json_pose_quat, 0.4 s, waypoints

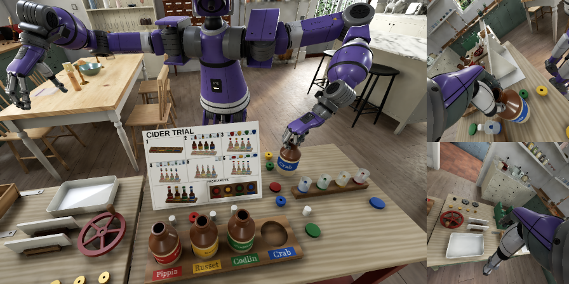R 516 -395 410, 0 0 -100, 100 -6 0, 96, tips 15 -12 123, 21 106 124, 4 106 125, -13 107 122. L 248 366 176, 0 0 -100, -51 86 0, 28, tips 15 -26 124, 25 -68 125, 6 -69 125, -10 -41 58. Base. Camera 871 262 643, -74 -26 -62, -30 95 -4
{"right": {"position": [0.516, -0.395, 0.410], "rotation": [0.001, 0.727, 0.687, -0.001], "gripper": 0.096, "thumb": [0.015, -0.012, 0.123], "index": [0.021, 0.106, 0.124], "middle": [0.004, 0.106, 0.125], "ring": [-0.013, 0.107, 0.122]}, "left": {"position": [0.248, 0.366, 0.176], "rotation": [0.000, 0.263, -0.965, -0.001], "gripper": 0.028, "thumb": [0.015, -0.026, 0.124], "index": [0.025, -0.068, 0.125], "middle": [0.006, -0.069, 0.125], "ring": [-0.010, -0.041, 0.058]}, "base": [0.000, 0.000, 0.000]}

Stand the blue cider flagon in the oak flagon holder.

{"right": {"position": [0.516, -0.395, 0.409]}, "left": {"position": [0.338, 0.344, 0.206], "rotation": [0.000, 0.263, -0.965, 0.000], "gripper": 0.013, "thumb": [0.021, -0.070, 0.101], "index": [0.020, -0.042, 0.115], "middle": [0.005, -0.044, 0.114], "ring": [-0.010, -0.042, 0.056]}}
